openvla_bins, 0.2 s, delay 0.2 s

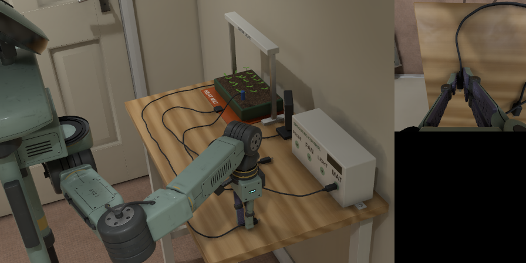R 125 220 1431, 9 84 54, -35 -48 81, 13. Camera 1811, -9 -84 -54

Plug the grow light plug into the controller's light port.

131 117 125 128 128 128 0
